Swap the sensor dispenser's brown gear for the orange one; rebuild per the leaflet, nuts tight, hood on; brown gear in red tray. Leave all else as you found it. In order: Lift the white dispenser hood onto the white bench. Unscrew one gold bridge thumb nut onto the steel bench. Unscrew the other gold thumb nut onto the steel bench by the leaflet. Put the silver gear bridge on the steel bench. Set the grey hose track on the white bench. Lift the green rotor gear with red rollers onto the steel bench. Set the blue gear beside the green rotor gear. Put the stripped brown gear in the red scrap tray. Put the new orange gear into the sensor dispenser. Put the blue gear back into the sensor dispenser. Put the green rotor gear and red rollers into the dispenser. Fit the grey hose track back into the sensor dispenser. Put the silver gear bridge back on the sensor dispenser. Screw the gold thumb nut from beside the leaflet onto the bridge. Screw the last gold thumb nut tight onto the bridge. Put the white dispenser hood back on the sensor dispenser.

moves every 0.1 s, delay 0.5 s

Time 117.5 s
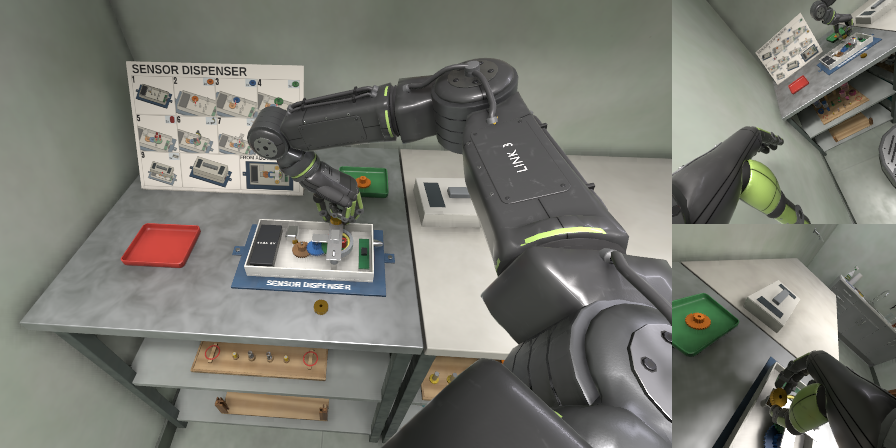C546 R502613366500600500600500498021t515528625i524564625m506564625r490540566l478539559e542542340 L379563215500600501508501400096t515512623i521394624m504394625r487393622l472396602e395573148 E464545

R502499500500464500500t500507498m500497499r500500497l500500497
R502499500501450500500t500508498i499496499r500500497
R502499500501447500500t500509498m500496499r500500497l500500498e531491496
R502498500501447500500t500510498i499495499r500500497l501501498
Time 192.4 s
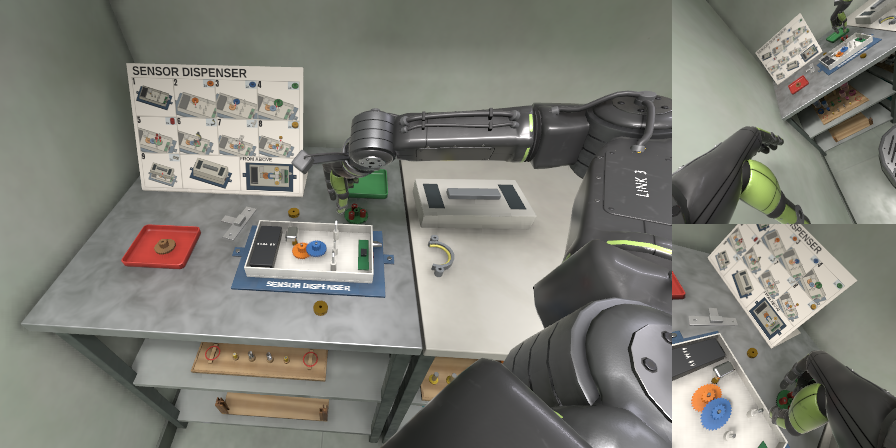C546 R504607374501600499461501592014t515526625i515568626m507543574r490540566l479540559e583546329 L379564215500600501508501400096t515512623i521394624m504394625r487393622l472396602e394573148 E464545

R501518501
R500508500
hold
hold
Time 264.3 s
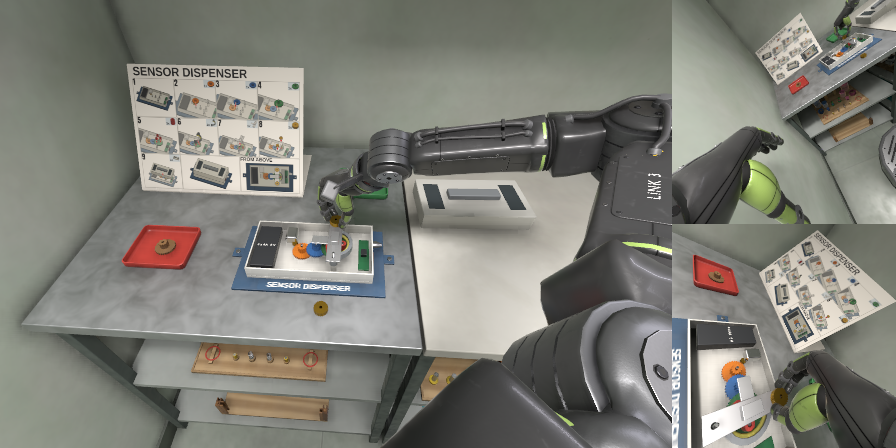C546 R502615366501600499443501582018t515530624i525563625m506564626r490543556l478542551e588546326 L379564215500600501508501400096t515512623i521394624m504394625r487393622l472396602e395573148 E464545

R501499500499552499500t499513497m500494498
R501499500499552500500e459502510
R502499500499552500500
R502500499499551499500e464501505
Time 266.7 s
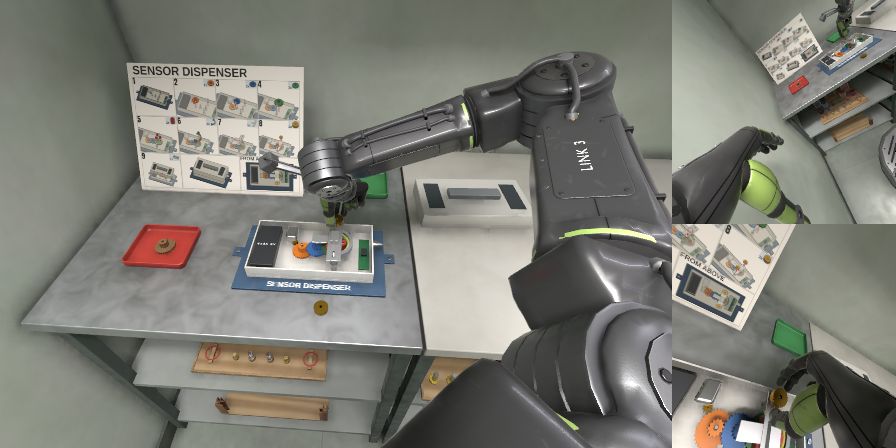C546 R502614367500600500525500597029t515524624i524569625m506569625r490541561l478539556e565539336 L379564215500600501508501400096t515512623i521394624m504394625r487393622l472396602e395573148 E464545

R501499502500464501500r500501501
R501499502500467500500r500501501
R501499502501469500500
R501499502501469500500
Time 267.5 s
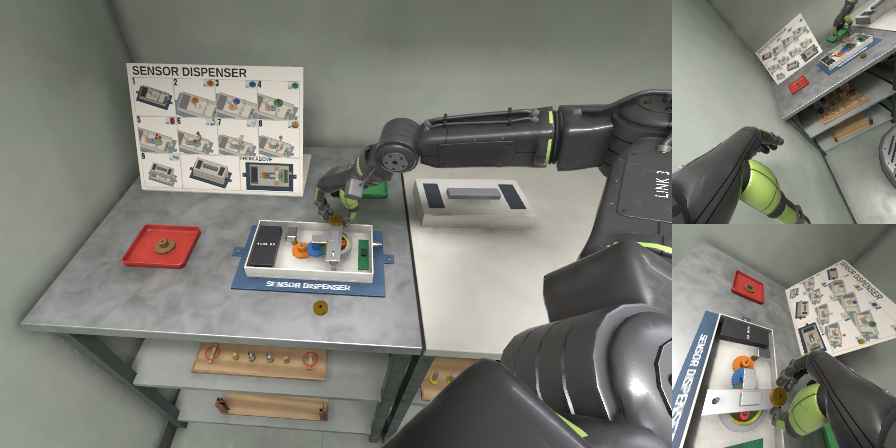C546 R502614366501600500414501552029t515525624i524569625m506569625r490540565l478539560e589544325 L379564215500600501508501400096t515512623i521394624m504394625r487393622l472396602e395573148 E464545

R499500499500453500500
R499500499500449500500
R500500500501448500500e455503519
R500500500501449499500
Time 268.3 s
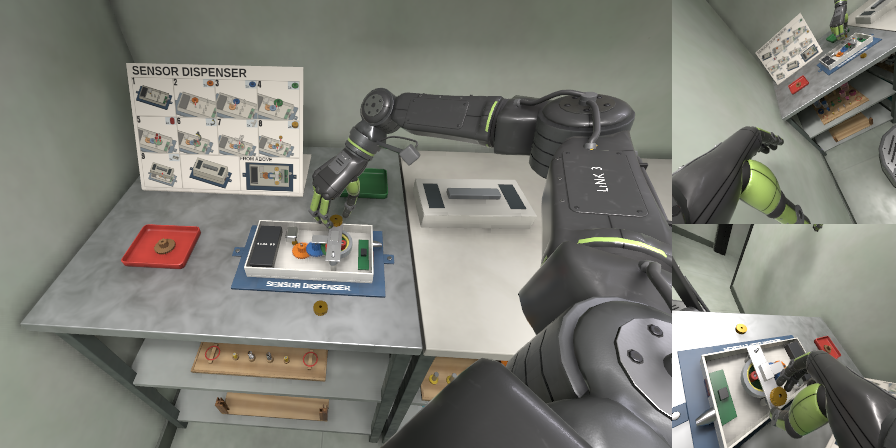C546 R502614366500600500421500439029t515525624i524569625m506569625r490540566l478539560e574549334 L379564215500600501508501400096t515512623i521394624m504394625r487393622l472396602e395573148 E464545

R502500500502449498500
R502500500502458499500
R502500500501469499500m500502501e488493499
R502499500501483499500
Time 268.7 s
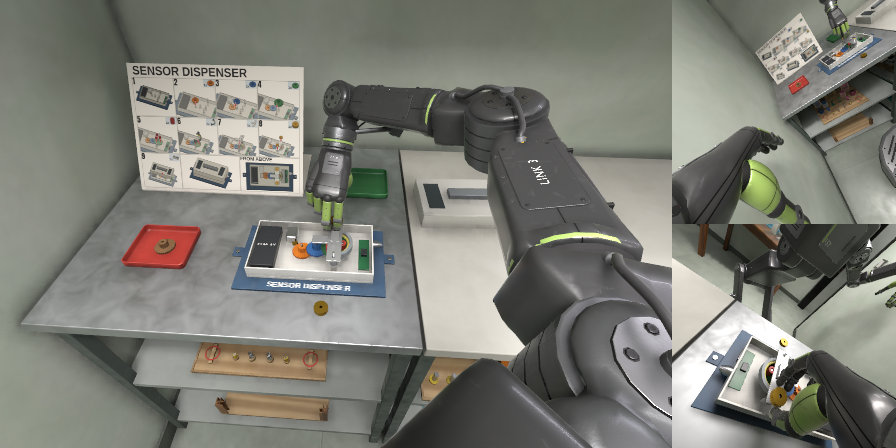C546 R502614366499600500485500401029t515525624i524569625m506569625r490540566l478539560e554549340 L379564215500600501508500400096t515512623i521394624m504394625r487393622l472396602e395573148 E464545

Rm500503501
hold
hold
R501500500
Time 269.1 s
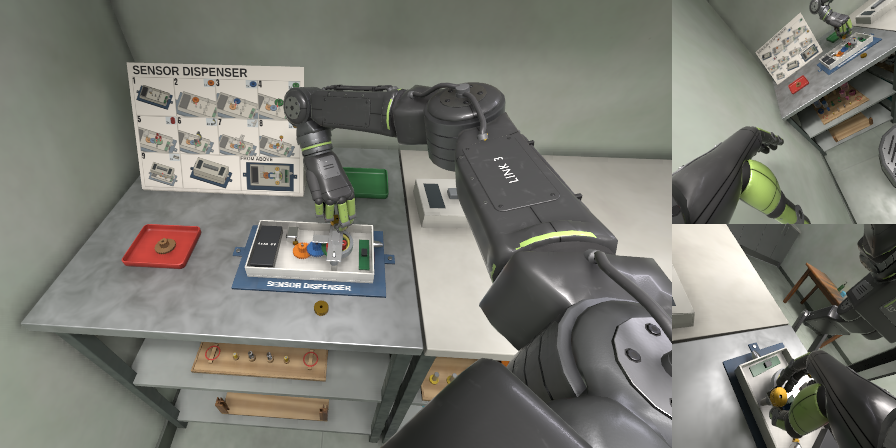C546 R503614366499600499550500413028t515525624i524569625m506567624r490540566l478539560e541548341 L379564215500600501508500400096t515512623i521394624m504394625r487393622l472396602e395573148 E464545

hold
Rt500504500i500495500m500496500
Rm500495500
Rt500504500i500495500m500495500
Rt500504500i500499500m500495500
Rt500501500i500498500m500499500
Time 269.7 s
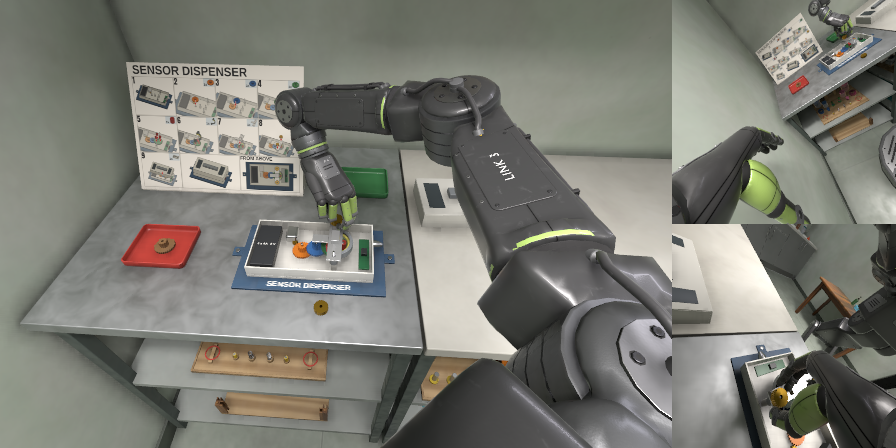C546 R502613367500600500558500418029t515525624i524569625m506569625r490540566l478539560e539546341 L379564215500600501508501400096t515512623i521394624m504394625r487393622l472396602e395573148 E464545

Rt500505499i499496499m500498499r500500499l501500499
Rt500508498i499495499m500497498r500500497l501500497
hold
R501499500500510500500t501508498i500494499m500495499r500500497l501500497
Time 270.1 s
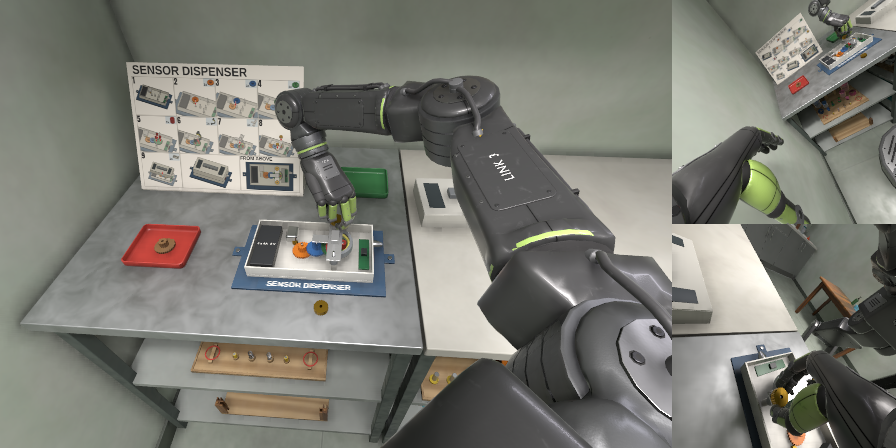C546 R502614367500600500558500418022t515528624i524565626m506565625r490540566l478539560e539547341 L379564215500600501508501400096t515512623i521394624m504394625r487393622l472396602e395573148 E464545

R501499500500530500500t501508498m500495499r500500497l501500497
R501499500500545501500i499494498
R501499500500551501500t501509498m500494498r500500497l500500498e530503500
R501499500499552501500l500500498 Le499502503
R501499501499552501500t502511497i499494498r500501497l500501498e543499495
R501498501500551501500i499493498m499493497l500501498
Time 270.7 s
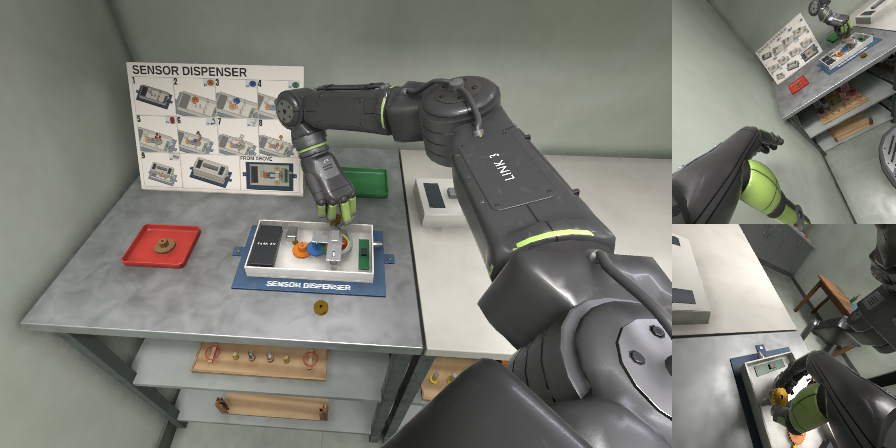C546 R503613367500600500553500415020t515529624i524564626m506565625r490540562l479539557e540547341 L379564215500600501508501400096t515512623i521394624m504394625r487393622l472396602e395573148 E464545

R501498501500551501500
R501498501500552501500r500501499l500501499e549496483 Le499500500
R501498501500552501500
R501497501501549502500
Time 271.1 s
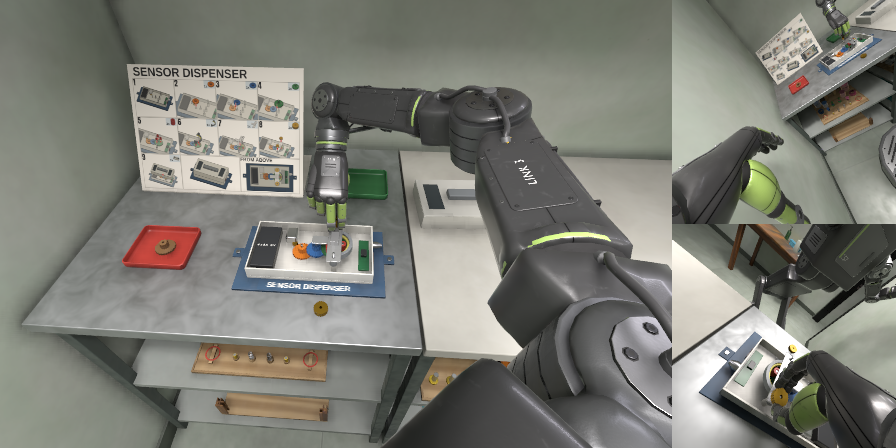C546 R502614367501600501493501400020t515529624i524563626m507565626r490540559l479539554e551550340 L379564215500600501508501400096t515512623i521394624m504394625r487393622l472396602e395574148 E464545

R501497501501545502500r499502499l500501499
R501498501500541501500e523492485
R501497501500537501500
R501497500501533501500
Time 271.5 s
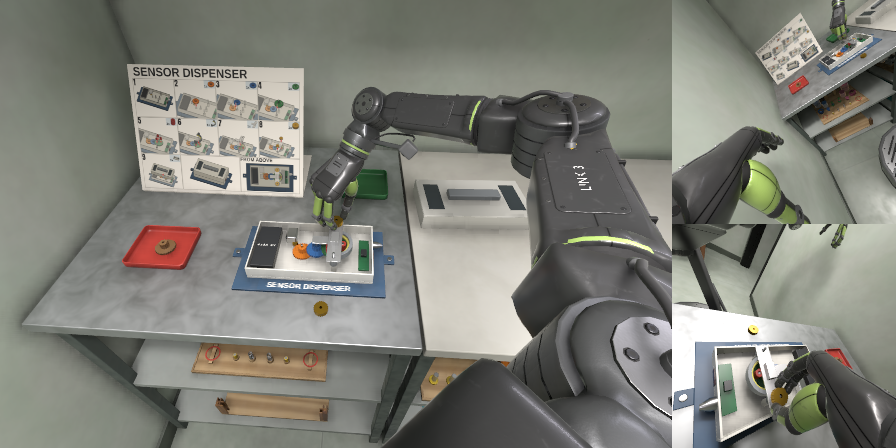C546 R502615366502600500419501441019t516530624i525564626m506564625r490541557l478540552e571549335 L379564215500600501508501400096t515512623i521394624m504394625r487393622l472396602e395574148 E464545

R500498500501532501500
R500498500500532500500t499510498i498492498m500494498e505503497
R500498500500533500500
R500498500500534500500
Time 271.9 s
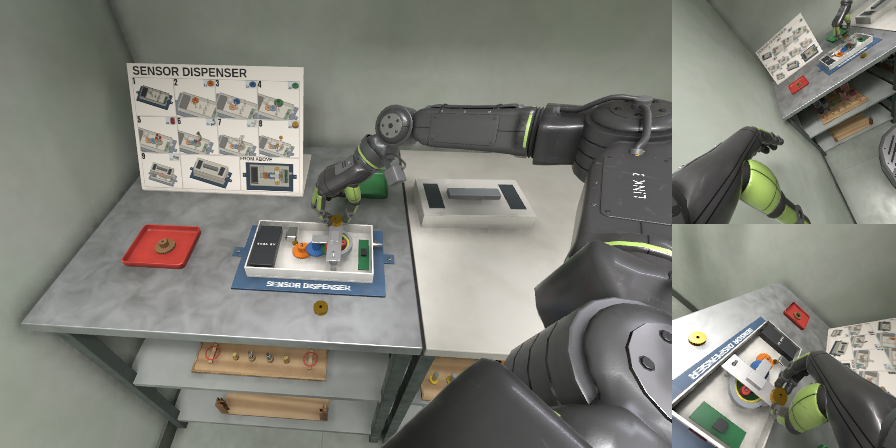C546 R502614366501600499400501499019t516530624i525564626m506564625r490542556l478542551e585546328 L379564215500600501508501400096t515512623i521394624m504394625r487393622l472396602e394573149 E464545

R500498500500536501500
R500499500499540501500
R501499500499545500500
R501499500499549500500
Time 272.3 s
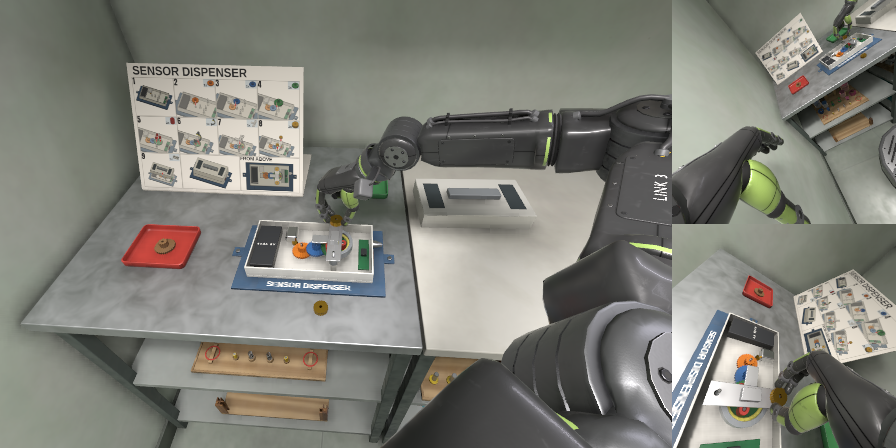C546 R502614366501600500415501553019t516530624i525564626m506564625r490543556l478542551e589546325 L379564215500600501508501400096t515512623i521394624m504394625r487393622l472396602e394573148 E464545

R500499500500551500500
R501500500500551500500e455497519
R501500500499552500500
R501499500499552499500
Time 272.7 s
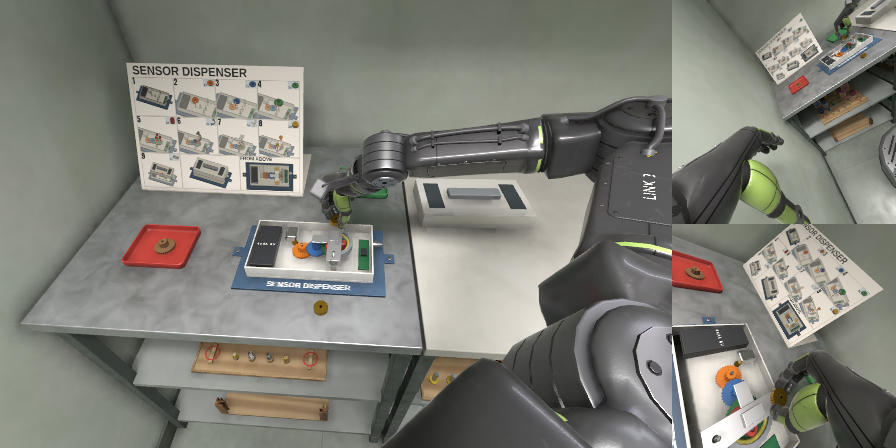C546 R502614366500600499455501589019t515529625i524563626m506564625r490543556l478542551e585546327 L379564215500600501508501400096t515512623i521394624m504394625r487393622l472396602e394573148 E464545

R501500500499552499500t501512496i499494498m500495498e458505510
R501500499499552500500e462502506
R501500499499548500500e467491503
R502500499499538500500e475485501
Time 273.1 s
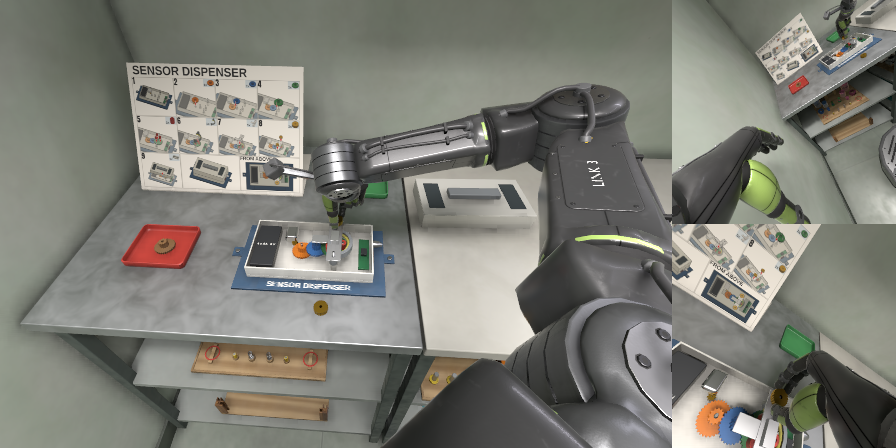C546 R502614367499600500519500598019t515529625i524563626m506563625r490543556l478542551e569546336 L379564215500600501508501400096t515512623i521394624m504394625r487393622l472396602e394573148 E464545

R501498499500526500500e483488500
R501499500500513500500
hold
hold
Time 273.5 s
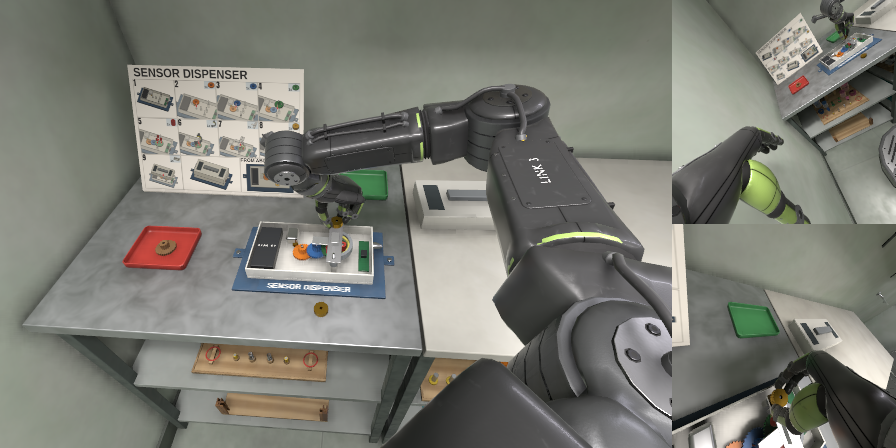C546 R502615367500600500583500556019t515529624i524563626m506564625r490543556l478542551e552548340 L379565215500600501508501400096t515512623i521394624m504394625r487393622l472396602e395574148 E464545

hold
R501499499500497500500t501508499i499496499m500497499
R501499499500491500500t500502500i500499500m500499500
R501499500500475500500t500498500i500502500m500502500
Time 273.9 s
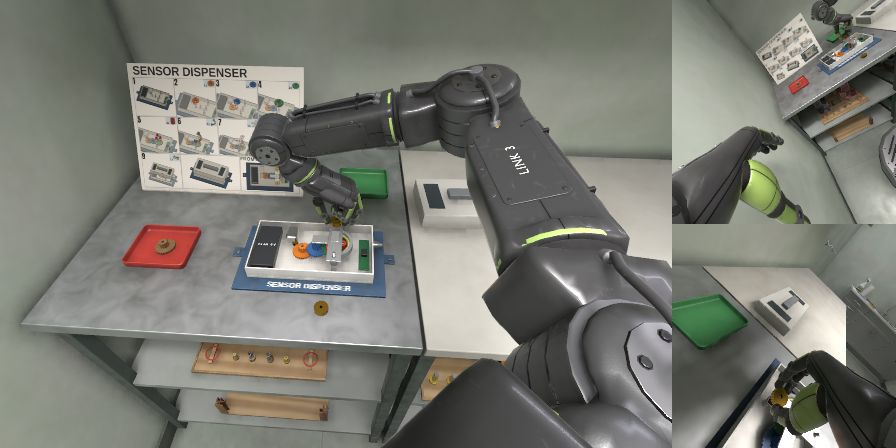C546 R502614366500600500600500509019t515529624i524563626m506564625r490543556l478542551e544543340 L379564215500600501508501400096t515512623i521394624m504394625r487393622l472396602e395574148 E464545

R502499500500458500500t500496500i500503500m500504500e521491498
R502499500501451500500t500496500i500504500m500504500
R501499499501449501500m500503500e535492494
R501499499500449500500i500503500r500499504l500499503
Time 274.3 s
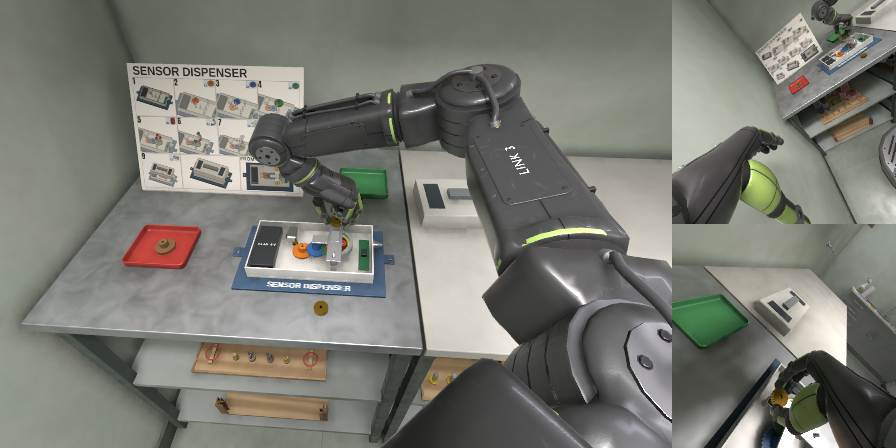C546 R502614366500600500599500512019t515529624i524563626m506564625r490543556l478542551e544543340 L379564215500600501508501400096t515512623i521394624m504394625r487393622l472396602e395574148 E464545

R502498500501449500500e542499489
R501498500501450500500i499501500r500497504l501498506
R501499499500450500500r500499505l501499503
R501500500500449501500r500499505l500500503
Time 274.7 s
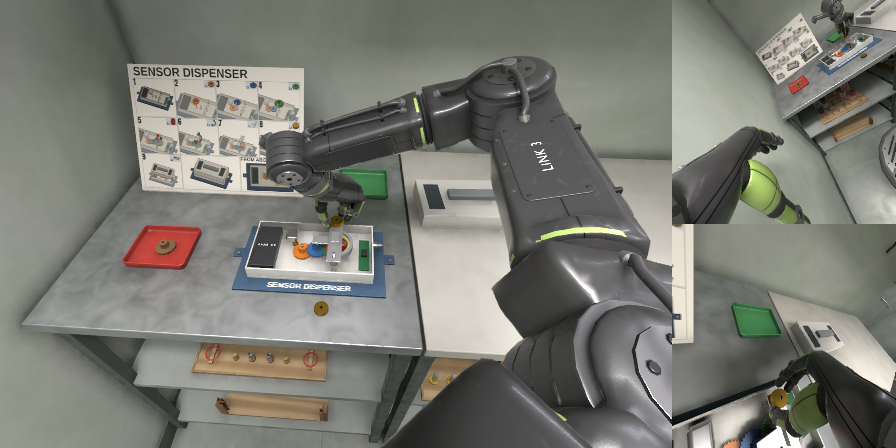C546 R502615367500600500574500567027t515525624i524567626m506568625r490543556l478542551e552541340 L379564215500600501508501400096t515512623i521394624m504394625r487393622l472396602e395574148 E464545

R502499500501450501500r500501503l500500502
R502499501501455501500r500500502
R502499501500461500500
R501499502500465500500l501500501
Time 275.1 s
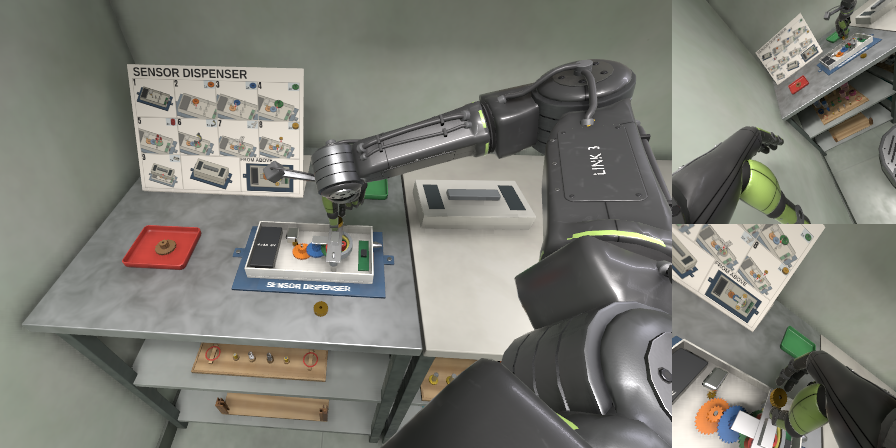C546 R502614367501600499506500600029t515525624i524569626m506569625r490540560l478540556e570540335 L379564215500600501508501400096t515512623i521394624m504394625r487393622l472396602e395574148 E464545

R500499502501468501500r500500501
R501499502501469501500
R501499502500469500500l500499501e498507502
R500499501500468500500
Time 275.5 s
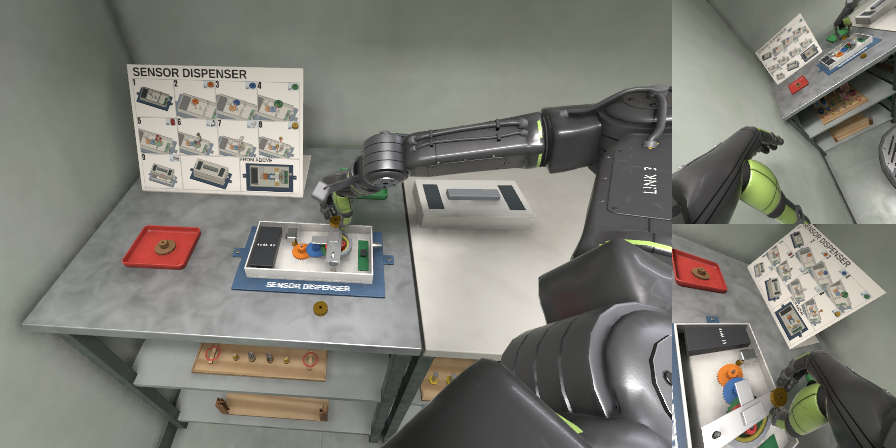C546 R502615366501600500439501580029t515525624i523569626m506569625r490540565l478540558e586544327 L379564215500600501508501400096t515512623i521394624m504394625r487393622l472396602e395574149 E464545

R501500500501466500500
R500499500501463500500
R499500500500458500500
R499500500500452500500
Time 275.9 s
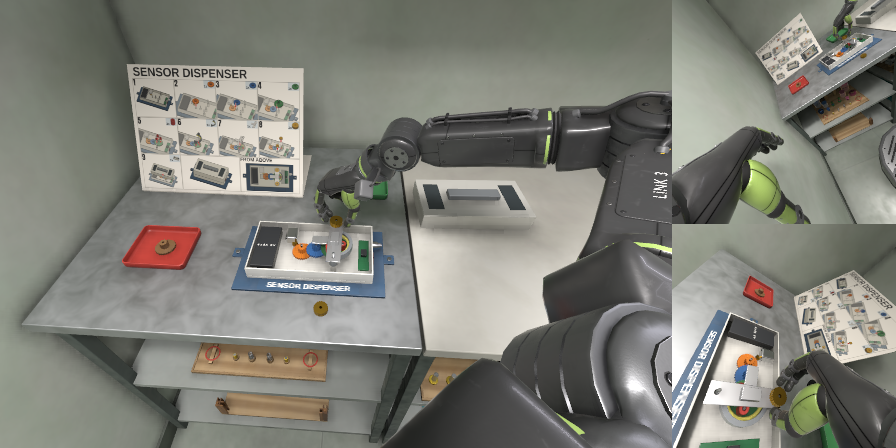C546 R503615367501600500409501541029t515525625i523569626m506569625r490540566l479540559e589544325 L379564215500600501508501400096t515512623i521394624m504394625r487393622l472396602e395574148 E464545

R499500500501449500500e459503520
R500500499501449499500
R500500499501449499500
R500500499501448499500e451503512
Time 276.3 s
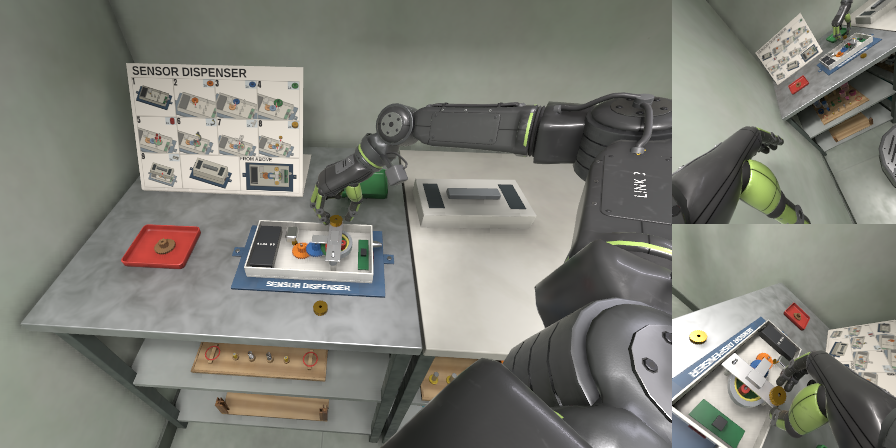C546 R503614367501600500401501489030t515525625i523569626m506569625r490540566l478539560e584547328 L379564215500600501508501400096t515512623i521394624m504394625r487393622l472396602e394573148 E464545

R501500499501449499500
R501500500501449499500e456498505
R501500500501449498500
R502499500502450498500
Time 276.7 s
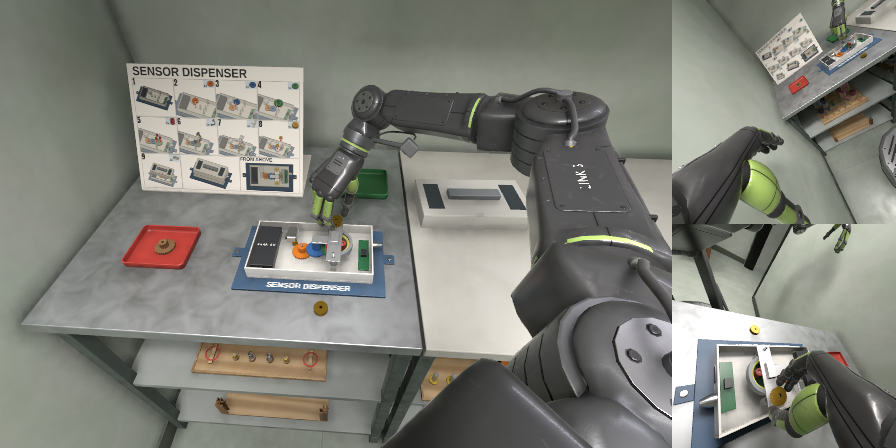C546 R502614367500600500435500424030t515525625i523569626m506569625r490540566l478539560e568549336 L379564215500600501508501400096t515512623i521394624m504394625r487393622l472396602e395574148 E464545

R502500500502459499500e481494500
R502500500501471499500m501503501
R502500500501484499500
Rm501503501
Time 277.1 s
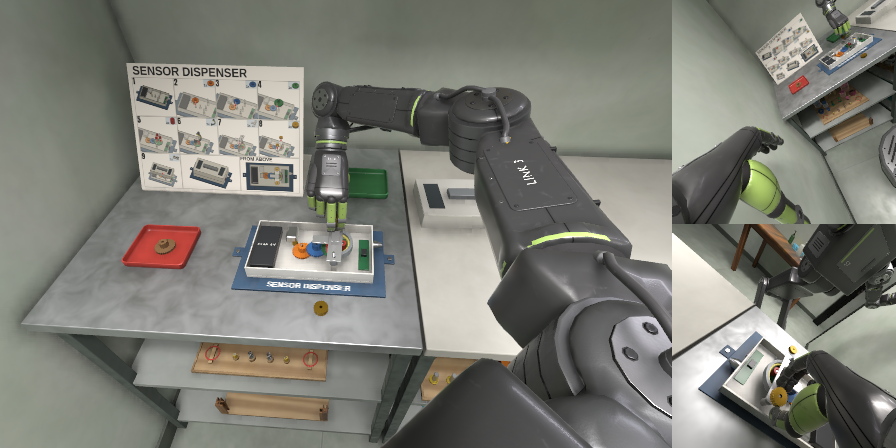C546 R502614366498600499506500400029t515525625i523569626m506568625r490540566l478539560e549550340 L379564215500600501508501400096t515512623i521394624m504394625r487393622l472396602e395574148 E464545

hold
hold
hold
Rm499501500
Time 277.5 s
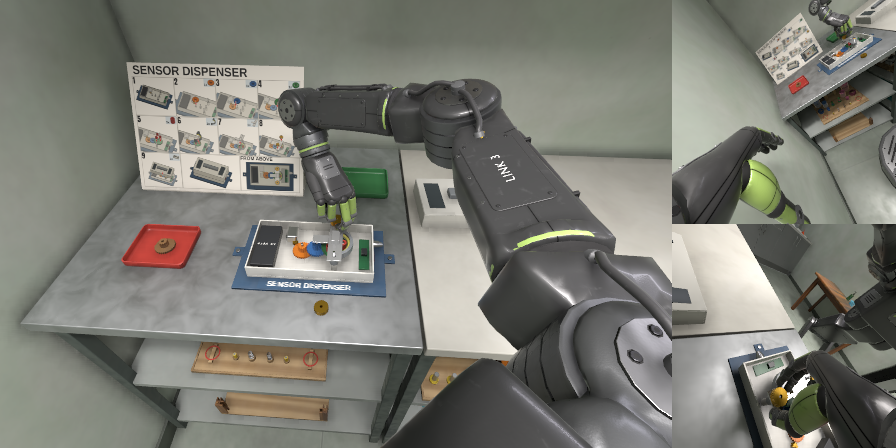C546 R502614367499600499556500417029t515524625i523569626m506568625r490540566l478539560e540547341 L379564215500600501508501400096t515512623i521394624m504394625r487393622l472396602e395573148 E464545

Rt500506500i500493500m499495500
hold
Rt500505500i500493500m500495500
Rt499500500i500498499m500494500
Rt500504499i500496499m500498499
R501499500t501509497i499494498m500497498r500500498l501501498
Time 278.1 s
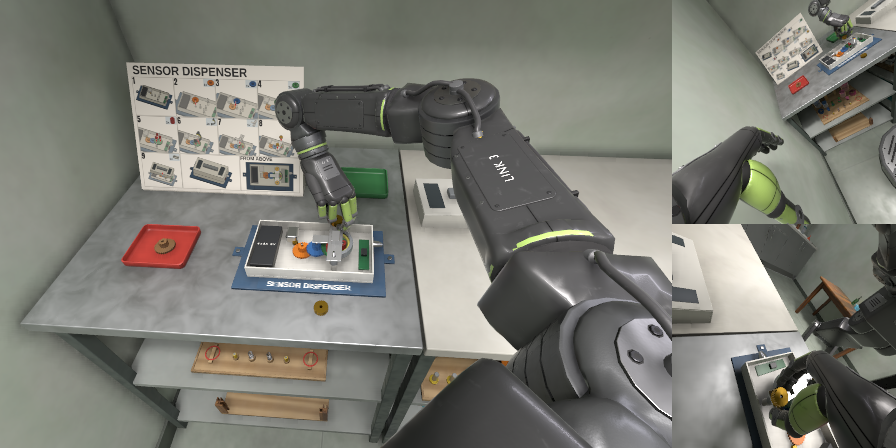C546 R502614367500600500558500418030t515524625i523569626m507569625r490540566l478539560e539547341 L379564215500600501508501400096t515512623i521394624m504394625r487393622l472396602e395573148 E464545

Rt501513496i499492498m500495497r500500497
Rt501508498i499494499m500496499r500500497l501500497
R501499500500511500500i499495498r500500497l501500498
R501499500500532500500m500496498r500500497l500500498
R501499500500547501500t501508498i499494498r500500497l500500498e521504500 Le500500501
R501499500499551501500
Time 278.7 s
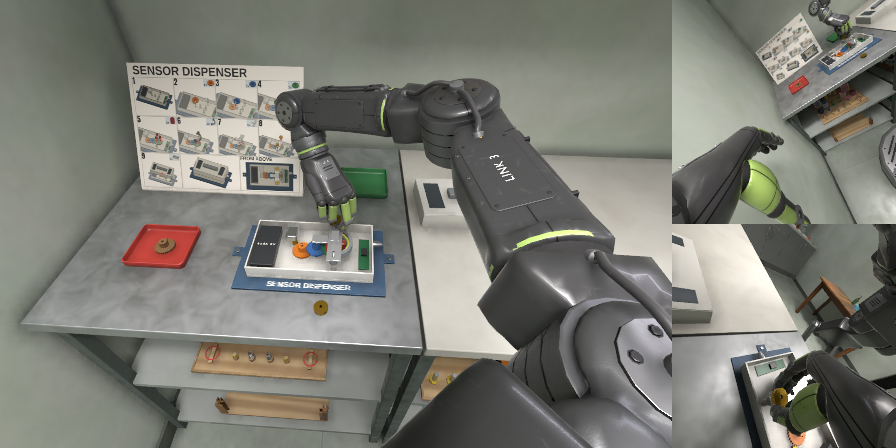C546 R502614367500600500558500418020t515529625i524563626m506565626r490540565l479539559e539547341 L379564215500600501508501400096t515512623i521394624m504394625r487393622l472396602e395573148 E464545

R501498500499552501500t501509498r500501497l500501498
R501498500500552501500t501510497i498493498m499494498l500501498e544498494 Le500501500
R501498500500551501500r500501497l500501498
R500497501500551501500i498492498r500501498l500501498
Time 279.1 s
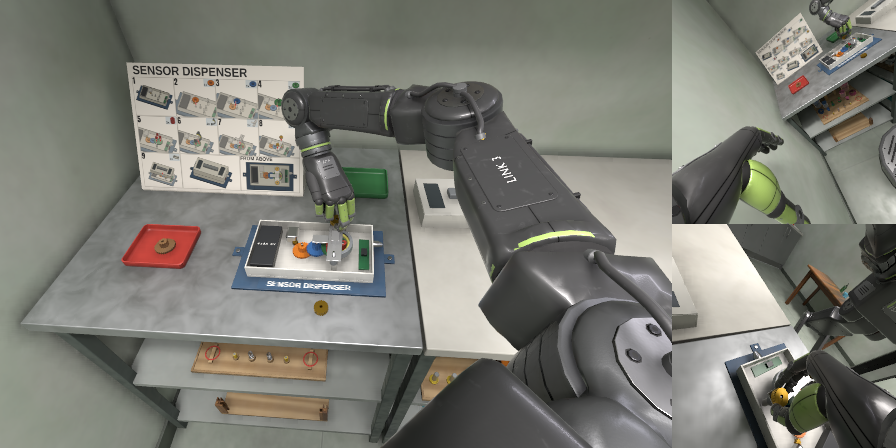C546 R503614367500600500538500408020t515529624i524563626m507565626r490540562l479540556e542549341 L379564215500600501508501400096t515512623i521394624m504394625r487393622l472396602e395573148 E464545

R500497501500552501500e548496483
R500497501500552502500r500501499l500501499
R501498501500549502500
R501497501501544501500
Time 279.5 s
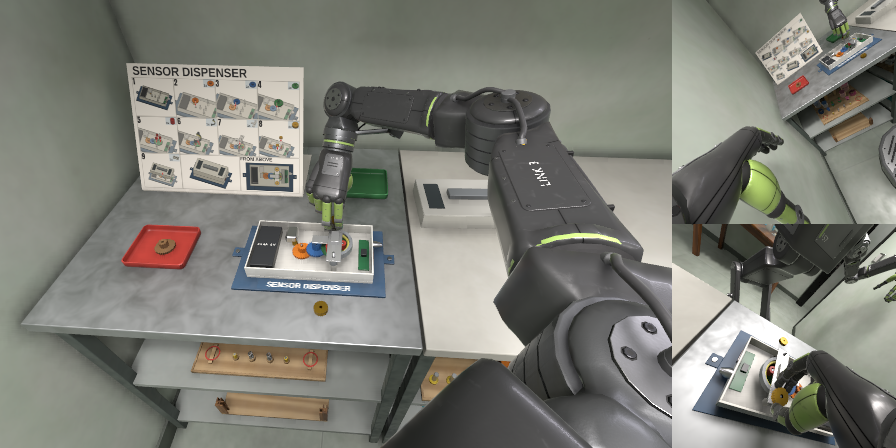C546 R503614366501600500463501407019t515530624i524564626m506565625r490541558l478540553e557550339 L379564215500600501508501400096t515512623i521394624m504394625r487393622l472396602e395574149 E464545

R501497501501540501500
R500497501501537501500e517493488 Le499500500
R500497501501534501500
R500497501500532501500
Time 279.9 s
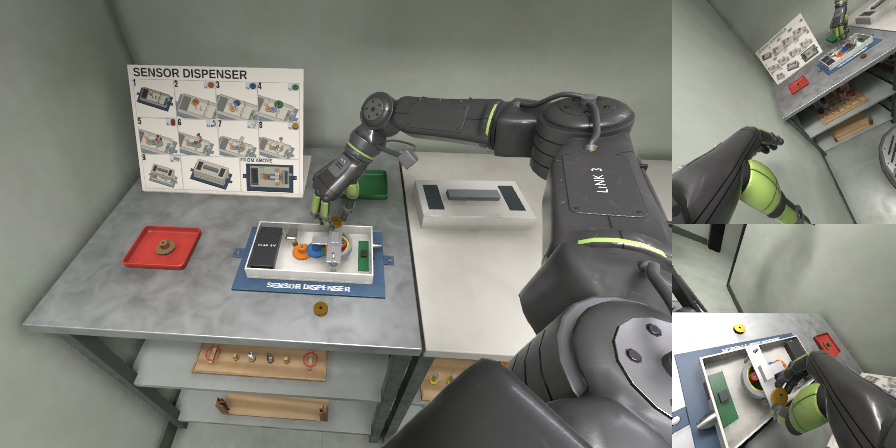C546 R502615366501600500409501459019t515530624i524564626m506564625r490542556l478542551e576549333 L379565215500600501508501400096t515512623i521394624m504394625r487393622l472396602e395575149 E464545

R500498500500532501500
R500498500500533500500
R500498500499534500500
R500498500499536500500m500497499r499501500
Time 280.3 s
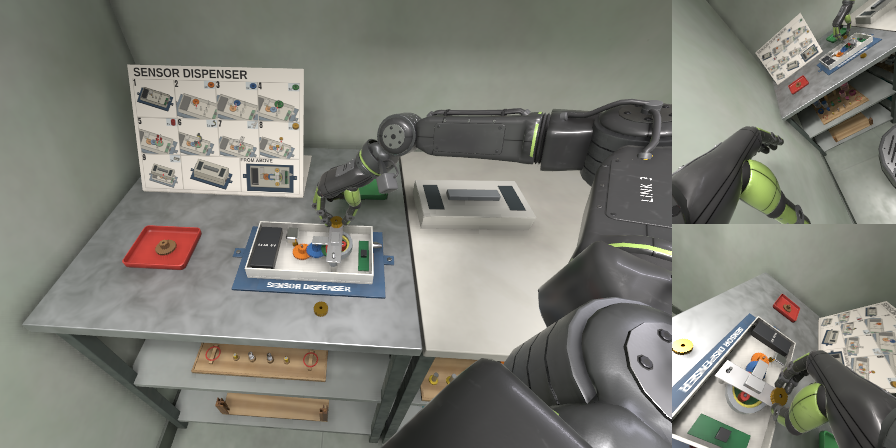C546 R503615366501600499401501514019t515530624i524564626m506564625r490542556l478542551e587547326 L379565215500600501508501400096t515512623i521394624m504394625r487393622l472396602e395574149 E464545

R500498500500541500500t502511498
R500499500500545500500t502508498i499493498m501498499
R501499500499549500500t502509498m500497499e463495520
R501499500499551500500t502511497i498493498
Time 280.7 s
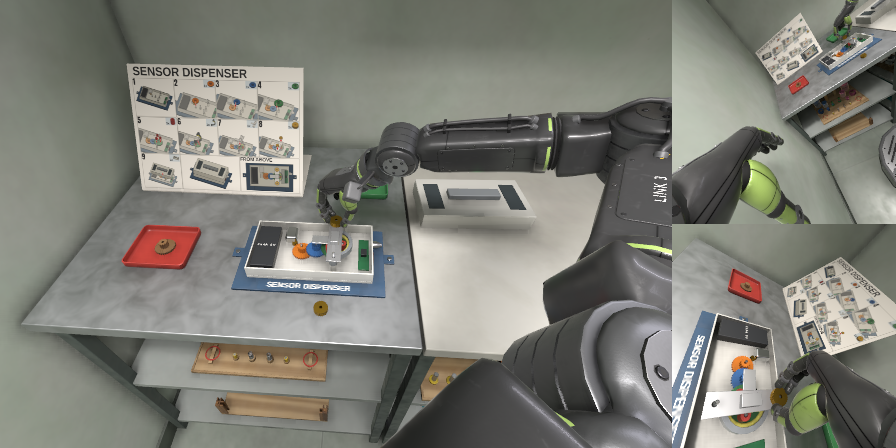C546 R502615366501600500419501559019t515530624i524563626m506564625r490542556l478542551e589546325 L379564215500600501508501400096t515512623i521394624m504394625r487393622l472396602e395574149 E464545

R500500500499552500500i498492497e452496519
R500500500499552500500
R501499500499552499500i499493498
R501499500499552499500t504512497e459505509
